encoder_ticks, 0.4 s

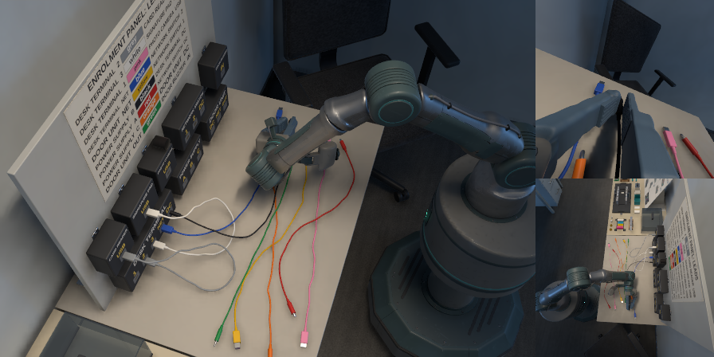R joints -32 51 90 116 -86 137, 602 97 47, 22 -92 -34, -96 -27 10, 9. Torso joints 23. Base. Camera 117 1003 1254, 30 -48 -82, -86 -52 -1
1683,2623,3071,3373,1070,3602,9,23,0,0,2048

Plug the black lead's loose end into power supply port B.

1637,2567,3165,3234,1147,3632,0,23,0,0,2048
